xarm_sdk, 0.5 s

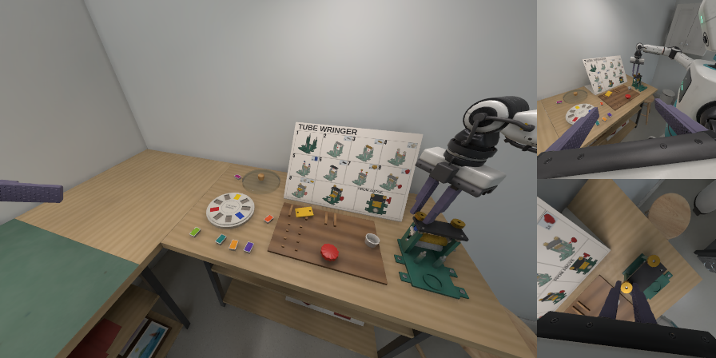R 531 -364 134, 0 0 -100, -91 -42 0, 25. L 261 299 341, 44 -82 -38, -80 -54 25, 128. Base. Camera 157 9 489, 81 9 -58, 11 -99 0
right.set_servo_cartesian([531.1, -364.0, 133.8, 179.9, 0.1, -65.3])
right.set_gripper_position(164)
left.set_servo_cartesian([260.7, 299.5, 341.3, 146.4, -63.1, -25.2])
left.set_gripper_position(850)
base.move(0.0, 0.0, 0.0)

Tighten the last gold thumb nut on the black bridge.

right.set_servo_cartesian([531.3, -364.9, 134.7, 180.1, -0.2, -127.6])
right.set_gripper_position(0)
left.set_servo_cartesian([260.8, 299.4, 341.3, 146.5, -63.1, -25.3])
